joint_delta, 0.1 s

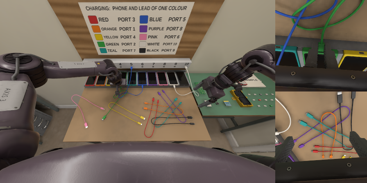R joints 98 83 -95 110 -83 13 35, 409 -359 177, 3 25 -97, -99 13 0, 110. L joints 92 29 -116 88 -53 -17 147, 587 135 51, 38 0 -92, 0 100 0, 11. Torso joints 739. Base. Head 0 55. Camera 125 -2 640, 57 0 -82, 0 -100 0

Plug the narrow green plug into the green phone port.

L500502500503504489502489 B500500500
